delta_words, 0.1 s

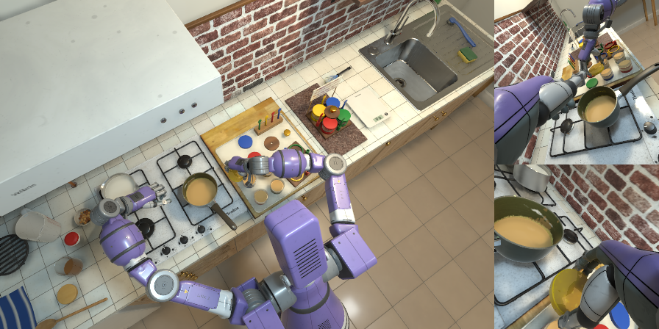R -40 1264 501, 0 100 0, -85 0 53, 66, tips 15 5 124, 25 86 125, 7 86 125, -10 43 56. L -345 1110 313, 8 100 5, -66 9 -75, 0, tips 65 -95 80, 23 -80 105, 5 -84 111, -13 -79 106. Base. Camera 1411, 1 92 40, 100 -1 0

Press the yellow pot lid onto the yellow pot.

R right 52 down 10 away 20 ccw 6 close 15t504552485i497472495m499472493r500500500 L down 1 tipaway 0t500500500i500499500m500499500r500500500 B500500500
